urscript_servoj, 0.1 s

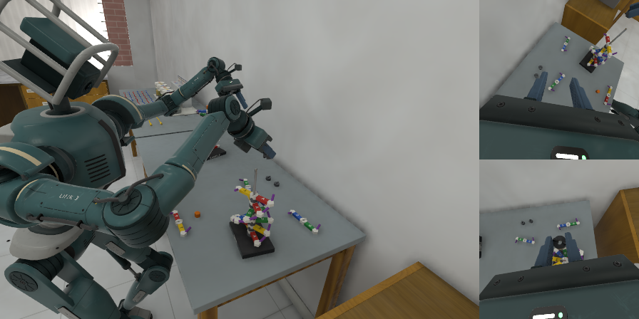R joints 94 18 -69 86 -111 72 31, 581 42 1109, 56 45 -69, 62 -78 0, 24. L joints 60 75 -20 92 -77 89 -23, 479 413 1132, 55 -46 -70, -64 -77 0, 44. Torso joints 337. Base. Camera 529 -631 1429, -4 89 -46, 100 6 4
servoj([1.6404, 0.3083, -1.2089, 1.5070, -1.9310, 1.2585, 0.5328]) # right
rq_move(199) # right
servoj([1.0425, 1.3123, -0.3542, 1.6106, -1.3369, 1.5472, -0.3936]) # left
rq_move(152) # left
set_torso([0.337])
set_base([0.000, 0.000, 0.0000])

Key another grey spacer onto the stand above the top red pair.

servoj([1.6366, 0.3311, -1.2095, 1.5585, -1.9408, 1.2702, 0.5695]) # right
rq_move(220) # right
servoj([1.0427, 1.3128, -0.3539, 1.6125, -1.3368, 1.5470, -0.3922]) # left
